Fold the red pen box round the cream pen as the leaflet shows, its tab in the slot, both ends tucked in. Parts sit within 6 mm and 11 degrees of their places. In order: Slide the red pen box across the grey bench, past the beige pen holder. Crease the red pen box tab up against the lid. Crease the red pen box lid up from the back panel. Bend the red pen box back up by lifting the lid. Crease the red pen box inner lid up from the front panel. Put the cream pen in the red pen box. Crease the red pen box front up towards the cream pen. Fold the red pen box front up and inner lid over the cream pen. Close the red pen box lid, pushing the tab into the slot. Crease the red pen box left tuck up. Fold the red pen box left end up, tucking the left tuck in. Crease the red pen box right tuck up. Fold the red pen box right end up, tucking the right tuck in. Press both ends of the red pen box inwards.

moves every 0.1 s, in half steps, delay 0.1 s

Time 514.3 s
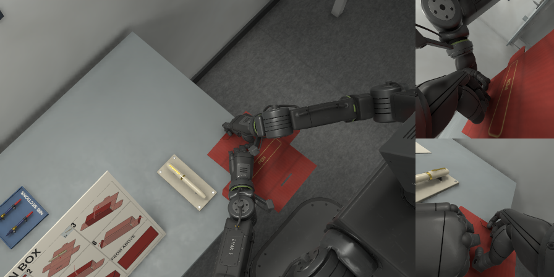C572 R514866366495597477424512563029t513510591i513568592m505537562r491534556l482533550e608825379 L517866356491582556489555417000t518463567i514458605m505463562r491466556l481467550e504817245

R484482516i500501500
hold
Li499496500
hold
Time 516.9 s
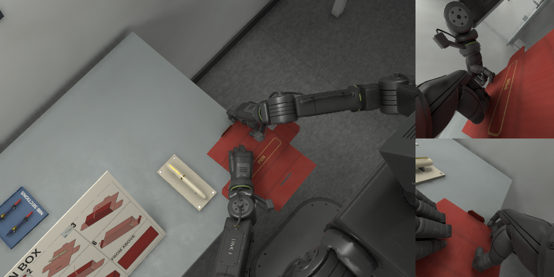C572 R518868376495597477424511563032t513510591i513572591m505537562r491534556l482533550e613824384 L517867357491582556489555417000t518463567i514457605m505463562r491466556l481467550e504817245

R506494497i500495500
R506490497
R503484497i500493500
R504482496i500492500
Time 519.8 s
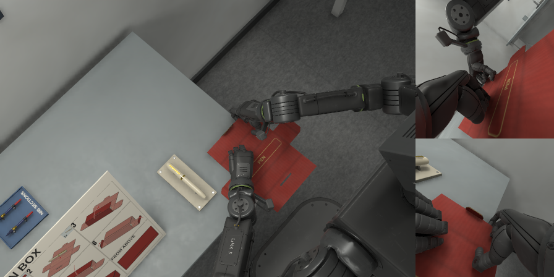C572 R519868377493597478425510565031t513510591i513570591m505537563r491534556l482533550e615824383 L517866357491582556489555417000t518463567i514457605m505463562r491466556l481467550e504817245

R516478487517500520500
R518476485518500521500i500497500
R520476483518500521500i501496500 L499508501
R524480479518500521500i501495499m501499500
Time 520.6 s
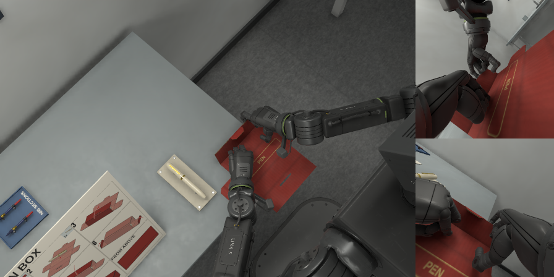C572 R525862372471596497426480564031t513510591i512572592m506535562r491534556l482533550e627826379 L517866357491582556489555417000t518463567i514457605m505463562r491466556l481467550e504817245

R514502486i501492499
R497504503496500496500i501491498
R477508520486500483500i501490498m499502501
R460516534477500474500
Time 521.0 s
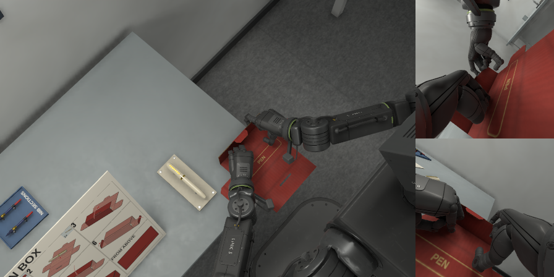C572 R526862371468595500427476563031t513510591i512572592m506535562r491534556l482533550e631827377 L517866357490582556489555417000t518463567i514457605m505463562r491466556l481467550e504817245

R456520538473500470500i501489498m499502502 Li499499500
R465502530480498480500
R477474523490496493500e469482531
R486446520500494503500i501492497
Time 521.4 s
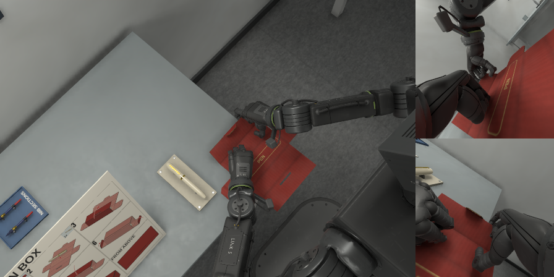C572 R520864376482598488424494565029t513510591i513567592m505536562r491534556l482533550e621825382 L517867357491582556489555417000t518463567i514457605m505463562r491466556l481467550e504817245

R489432520504492507500
R490438516506494509500i500502500
R493450513504494510500i499507502m500499499
R496470504i499507502
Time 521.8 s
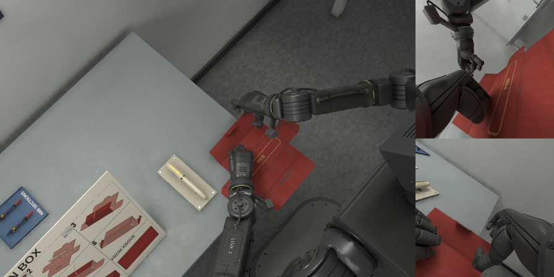C572 R518854379479597489422490562027t513510591i514562590m505537563r491534556l482533550e619822386 L517867357490582556489555417000t518463567i514457605m505463562r491466556l481467550e504817245

hold
Li500500499
Ri500501500
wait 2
Li500501499
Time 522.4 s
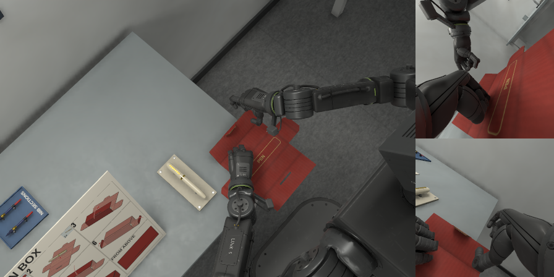C572 R517851380477597489422488561030t513510591i513569591m505537562r491534556l482533550e620821388 L517867357490582556489555417000t518463567i514457605m505463562r491466556l481467550e504817245

hold
hold
R501498499
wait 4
Rt500498503i500503504m500500503r500500501
Rt502493509i501509511m500503517r500498510l501499503
Rt500487512i502516512m499521535r499510534l501500521
Rt499483509i503515508m498541537r497535545l497520538
Rt499487504i504510502m499548524r498555534l492548534 Li500502499
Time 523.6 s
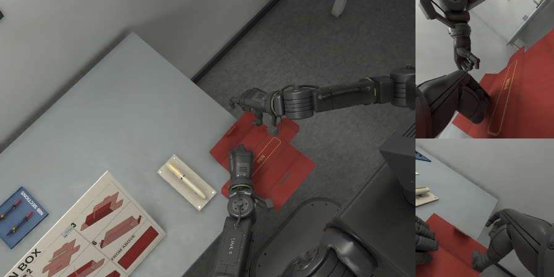C572 R517851380477597489422488561044t514503599i514579602m504540581r491532569l483531556e620821388 L517867357490582556489555417000t518463567i514457605m505463562r491466556l481467550e504817245

Rm500529509r499541514l494550516
Rt500497500m500516501r501522500l496536497
Rm500507500r500511498l501511496
Rl500507496
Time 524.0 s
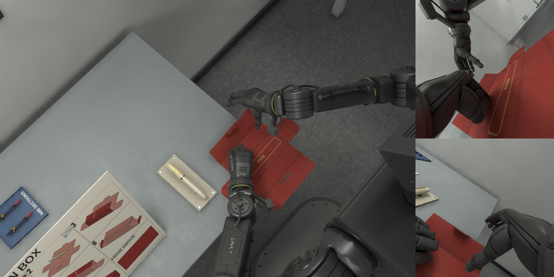C572 R517851380477597489422488561081t513490603i517589604m503584606r490582604l476581589e620821388 L517866357490582556489555417000t518463567i514457605m505463562r491466556l481467550e504817245

Rt500501500i500496501m500499499r500500499l501498501
Rt500507501i500488501m500492499r500491500l500493503 L501498501
Rt499512501i500484501m500489500r500488500l500489504 L500484500
Rt499515500i500486500m500487500r500488500l500490503 L494476483504504493500
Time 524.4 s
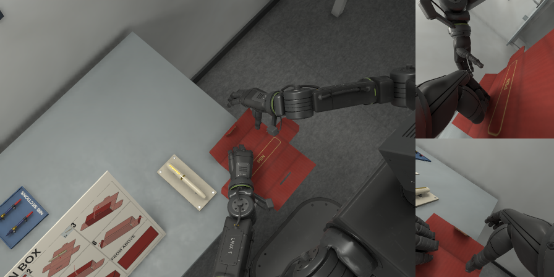C572 R517851380477597489422488561081t513492604i517584605m503586605r490585602l477581589e620821388 L517866357490582556489555417000t518463567i514458605m505463562r491466556l481467550e504817245

Rt500512500i500487500m500487500r500489500l500489501 L489474458513510482500
R496498490t500512500i500487500m500488500r500488500l500488500 L480482421517516475500i500499500
R487498479t500514500i500487500m500488500r500488500l500490500 L472494390520518472500
R473498467t500513500i500489500m500488500r500488500l500491500 L466508387520518472500
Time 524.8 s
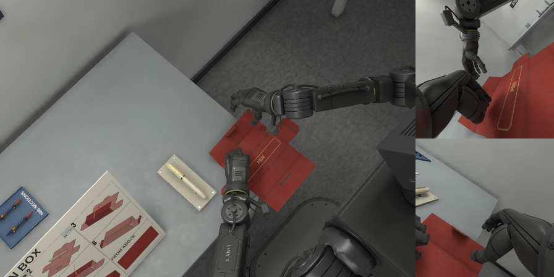C572 R517851380477597489422488561047t513508604i517566605m503570605r490570602l477566592e619821387 L516863352500580560490560421000t518463567i515461604m505463562r491466556l481467550e507816238

R463500457t500511500i500496500m500489500r500490500l500496500 L468518405520516472500
R456500453501498499500t500503500i500497500m500495500r500494500l500497500 L478522441517512477500
R453502450t500503500m500496500r500497500 L489522472
R455500449m500499500e445508473 L497522489
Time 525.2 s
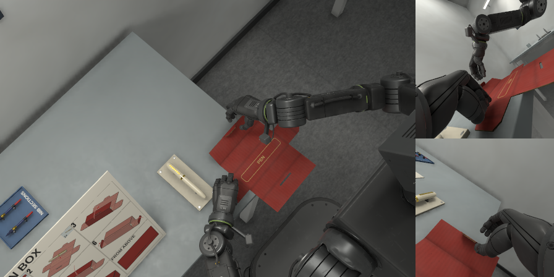C572 R512851373477597489422488561023t512521604i517557605m503557605r490557602l477558592e613824384 L511864336518572567493569428000t518463567i515462604m505463562r491466556l481467550e521819228

R456498448t501508498i500496499m500497499 L503520497
R459498453501500501500t500501500i501500500m500499500
R462498456t501506498i500497499m500498499 L503512500i500498501
R468500465t500498501i500501501m500501501 L501510501i500498501
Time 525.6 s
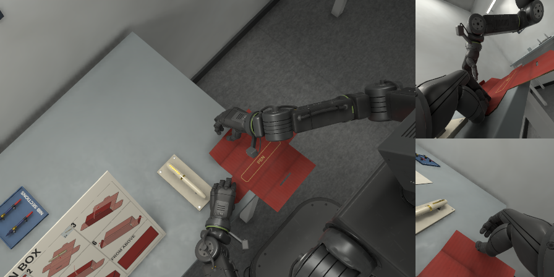C572 R504851365477597489421488560016t513526604i518554605m503554605r490556602l477558592e604825379 L511867335521569569494571430000t518463567i515460605m505463562r491466556l481467550e523820229

R475500472 Li499500500
R485498482 Li500503499
Ri500501500
Li501504499
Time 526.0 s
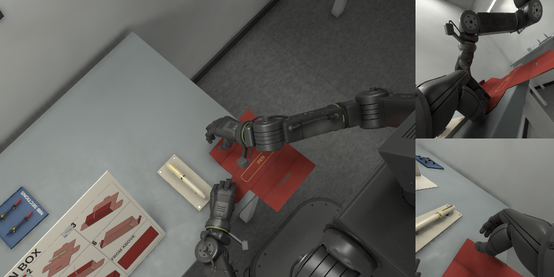C572 R499851359477597490421488560018t513524604i518555606m503555606r490556602l477558592e598825375 L511867335521569569494571430000t518462567i514457606m505463562r491466556l481467550e523820229

Lt500501501
R501500501500498500500 Li501505498
Li500505498
Li500506498
Li500505498
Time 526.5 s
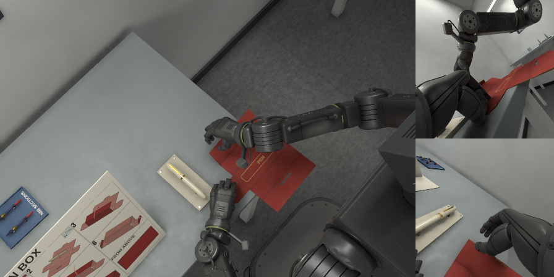C572 R499851359477597490421488560019t513524605i518555605m503555606r490556602l477558592e598825374 L511867335521569569494571430000t518463567i514457605m505463562r491466556l481467550e523820229

R501504501499500499500 Li501505498
R501514501496500496500 Li501506498
R499526501494500494500 Li500504499
R499534501493500493500 Li501504499
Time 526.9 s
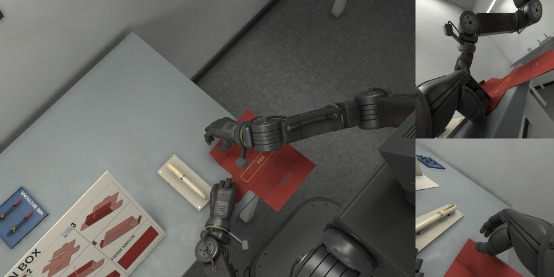C572 R499852359479597489420489560019t513524605i518555605m503555606r490556602l477558592e598825374 L511867335521569569494571430000t518463568i514459605m505463562r491466556l481467550e523820229

R497536500492500491500 Li501506498
R497536500492500491500
R501536499493500490500
R514536489496500490500 Li501507497
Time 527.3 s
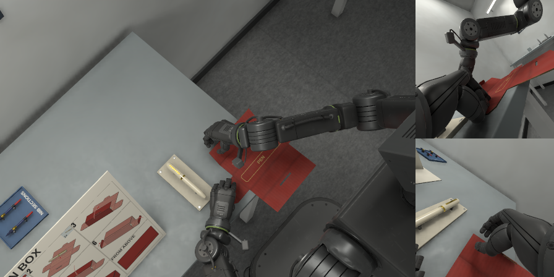C572 R498858359483597484420496560019t513524605i518555605m503555606r490556602l477558592e597826373 L511867335521569569494571430000t518463568i514458605m505463562r491466556l481467550e523820229

R524528482
R527508479e513504499 Lt499500500
R526488480503500500500 Li501506498
R527480479506500506500 Li501508497
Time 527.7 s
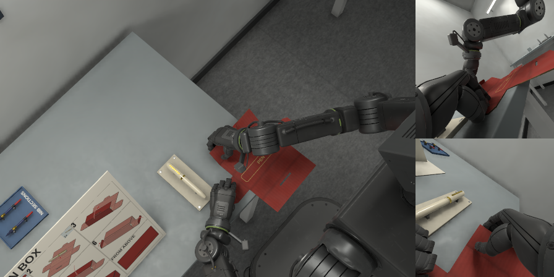C572 R501862356487598483420500560020t513524605i518556606m503555606r490556602l477558592e598826372 L511867335521569569494571430000t517463568i514458605m505463562r491466556l481467550e523820229

R530480476510500513500i500498500 Li501509497
R530488476515500518500
R527492479515500518500
R518498487513500513500i500497499 Lt501500500
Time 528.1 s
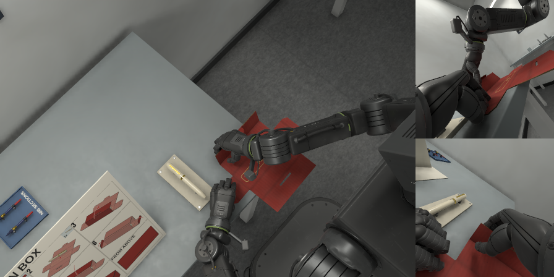C572 R506859353480597489421490560020t513524605i518557606m503556606r490556602l477558592e603828372 L511867335521569569494571430000t517463567i514459605m505463562r491466556l481467550e523820229

R510500493i500496499m500499499
Li502509497
Ri500495499m500498499
hold
Rt500502500i500496499m500499500r500498500l500498500
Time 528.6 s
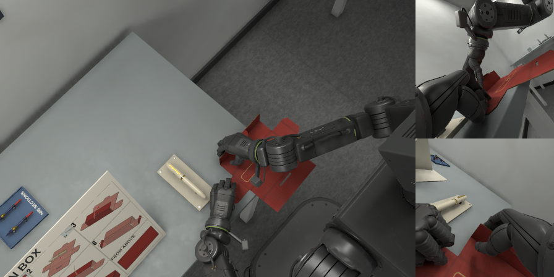C572 R507859352476597494421484559020t513524605i518557606m503556605r490556602l477558592e606829370 L511867335521569569494571430000t518463568i515459605m505463562r491466556l481467550e523820229

Rt500505500i500498500r500494500l500494500 Li500509496
Ri500499500
Rt500505500m500500499r500499500l500494500
Rt500505500m500501500r500500499l500500499 Li502510496
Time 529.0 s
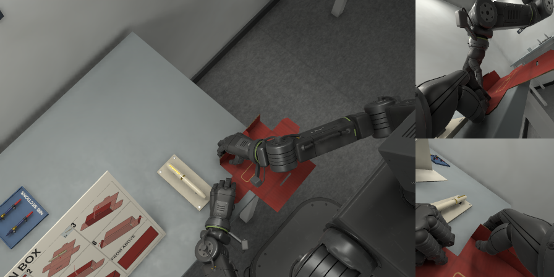C572 R507859352476597494421484559016t513527605i518556606m503556605r489553603l476554592e606829370 L511867335521569569494571430000t518463568i514459605m505463562r491466556l481467550e523820229

Rt500505500m500501500 Li501509496
Rt500505500
Rt500505500 Li502511496
Rt500501499i500497499
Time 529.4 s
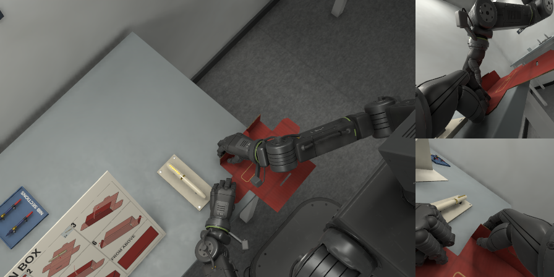C572 R507859352476597493421484559011t513533605i518556606m503556605r489554602l476554591e606829370 L511867335521569569494571430000t518463568i514459605m505463562r491466556l481467550e523820229

Rt500506497i499494498m500498499
Rt501512494i499491497m500496499r500498499
Rt502517492i499488497m500495499r500497499l501499500
Rm500496499
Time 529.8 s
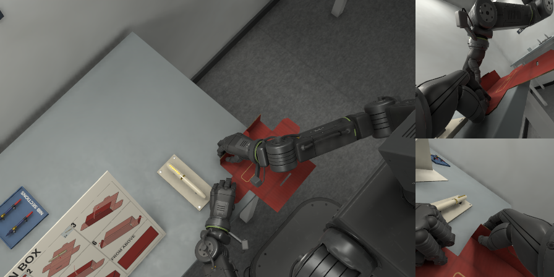C572 R507859352476597493421484559002t513540602i517554605m503555604r489553602l476554591e606829370 L511867335521569569494571430000t518463568i515459605m505463562r491466556l481467550e523820229

Rt501509496i500490497
Ri500489497m500497499
hold
Ri499489496
Rt501509495m501496499
Ri499488496
Ri500489496
Li502511495
R506496497501500501500
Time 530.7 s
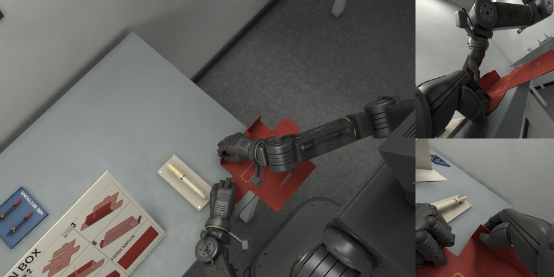C572 R507859352476597493421484559000t514543601i517553605m504553605r489552602l477553591e606829370 L511867335521569569494571430000t518463568i515460605m505463562r491466556l481467550e523820229

R510488493506502506500
R516480487513504510500
R521476482520504517500
R526476477525504523500
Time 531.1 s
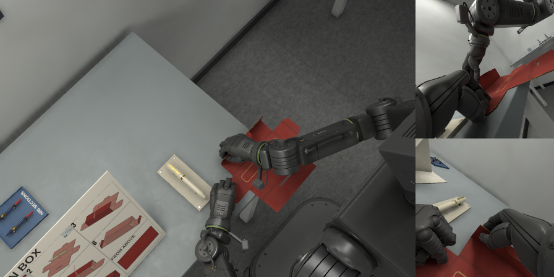C572 R508857351472596498422479560000t514543601i518553605m504553605r489552602l477553591e607829370 L511867335521569569494571430000t518463568i514459605m505463562r491466556l481467550e523820229

R530480473528502526500e543516466
R534484472530502527500e551518452
R537490469530504524500e557520441
R538494468528504523500e555516439
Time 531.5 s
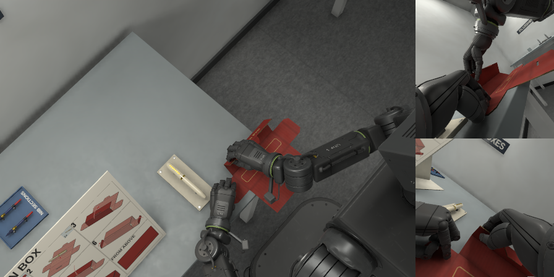C572 R512853347459590513428459556000t514542601i518552605m504553605r489552602l477553591e613832365 L511867335521569569494571430000t518463568i514459605m505463562r491466556l481467550e523820229

R538500468525504523500 Li502512495
R538506468523502526500
R538514468521502527500 Li503513495
R535518470518500524500 Li501512495
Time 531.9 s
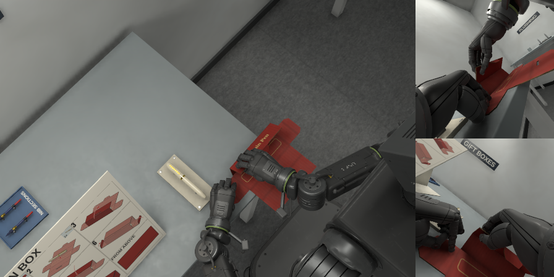C572 R518853342448581527436442550000t513541601i518552605m504553605r489552602l477553591e622834357 L511867335521569569494571430000t518463568i516460605m505463562r491466556l481467550e523820229

R526516480
R509508494504500504500t502513494i500491498 Li502510496
R490498510493500490500
R477490523483500480500
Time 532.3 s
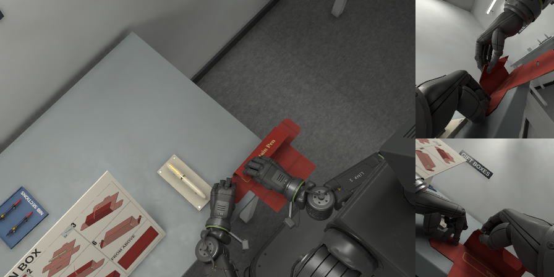C572 R521854340441574532441434546000t513540602i518552605m504553605r489552602l477553591e626834355 L511867335521569569494571430000t518463567i515460604m505463562r491466556l481467550e523820229

R470484527476498473500
R469486528475498472500 Li502510496
R470490527475498472500 Li502509496
R472494525473498473500e462496518
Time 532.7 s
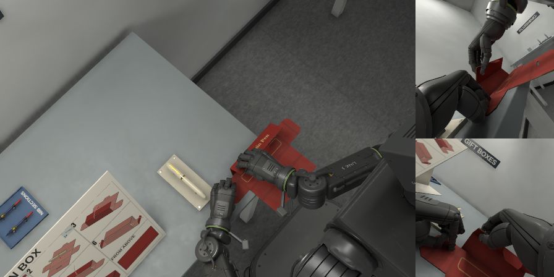C572 R517853343453585521432449553000t514541602i518552605m504553605r489552602l477553591e622834355 L511867335521569569494571430000t518463567i515460604m505463562r491466556l481467550e523820229

R473498524472496474500e460496522 Li502510496
R476500524472496477500t502513493i499490496r501499500e460494522
R477500523472496477500
R479500518475498480500 Li501508496
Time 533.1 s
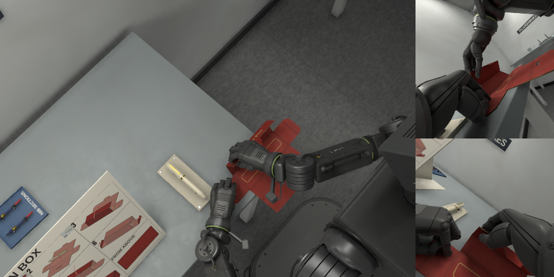C572 R513852347465593506425468558000t514542602i518552605m504553605r490552602l477553591e616833358 L511867335521569569494571430000t518463567i515461604m505463562r491466556l481467550e523820229

R486500511483498486500 Li501508497
Li502509496
R499500501 Li502510496
hold
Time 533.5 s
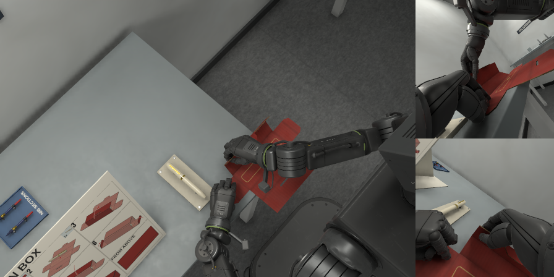C572 R511852348473596497422480560000t514542601i518552605m504552605r490552602l477553591e611833360 L511867335521569569494571430000t518463567i515459605m505463562r491466556l481467550e523820229

hold
hold
Rt501510495i499491497 L503496500
Rt500504498i500496499m500499499 L506484497
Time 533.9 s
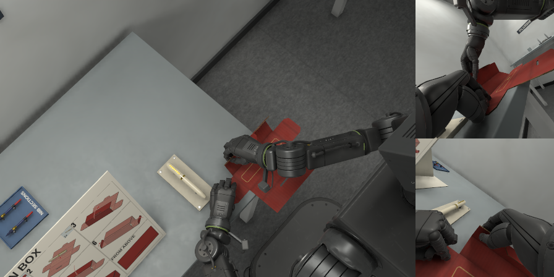C572 R510852349473596497422480560000t514542601i518552605m504552605r490552602l477553591e611833360 L511867335521569569494571430000t518463567i515459605m505463562r491466556l481467550e523820229

Rt500499500i500501500m500501500r500501500 L520476494499500504500
R503494500l500501500 L538474490500500508500i501507497
R503466500t500498500i500502500m500502500r500503500l500503500 L565480480501500510500i499500500
R507438499501500501500t500498500i500502500m500503500r500503500l500504500 L581490473503500511500i498496502
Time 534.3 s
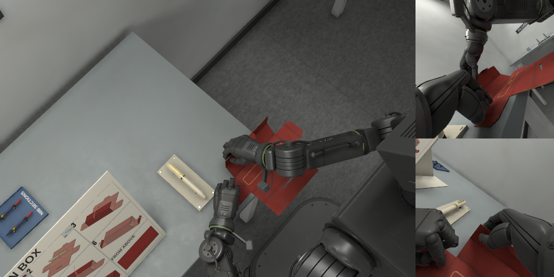C572 R510852349473596497422480560000t514541602i518554605m504553605r490553602l477554591e611833360 L514863334519570569492571430000t518464568i517466602m505463562r491466556l481467550e523819226

R531426489508502509500t500494501i500504500m500505500r500505500l500505500 L574502472503500511500i498497501
R558436476514504517500t499482502i500510500m500510500r500510500l500510500e545508478 L554512478503500511500i499497501
R588462458518504521500t499475503i500514500m500514501r500513500l500514500e596514441 L531518486i499497501
R606486445521504524500t499473502i500517500m500516501r500517500l499517500e632510417 L516520493i499497501
